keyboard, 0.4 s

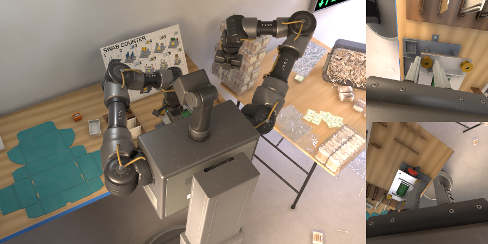R 251 1245 1302, 0 100 0, 96 0 -27, 29. L 26 1423 1168, 0 100 0, -41 0 91, 28. Base. Camera 1557, 4 77 64, 100 -5 0

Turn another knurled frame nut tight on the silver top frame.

L> d1 f4 q13
